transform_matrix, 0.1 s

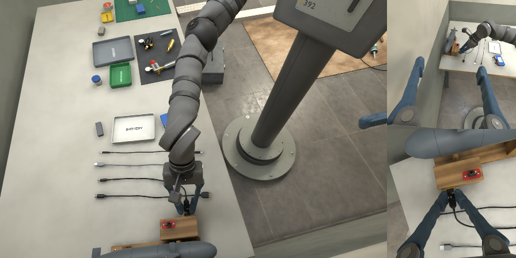R 743 39 55, 33 33 -89, 72 -70 1, 16. L 466 283 370, 76 -41 -51, -53 -84 -11, 124. Camera 789 138 713, -33 -35 -88, -69 73 -3
right matrix: 0.616 0.716 0.328 0.743 0.636 -0.698 0.329 0.039 0.464 0.006 -0.886 0.055; gripper: 0.016
left matrix: 0.385 -0.529 0.757 0.466 -0.358 -0.841 -0.406 0.283 0.851 -0.114 -0.513 0.370; gripper: 0.124

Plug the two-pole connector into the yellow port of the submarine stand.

right matrix: 0.617 0.716 0.327 0.743 0.637 -0.698 0.328 0.040 0.463 0.006 -0.886 0.055; gripper: 0.000
left matrix: 0.385 -0.529 0.756 0.467 -0.357 -0.841 -0.407 0.284 0.851 -0.114 -0.512 0.370
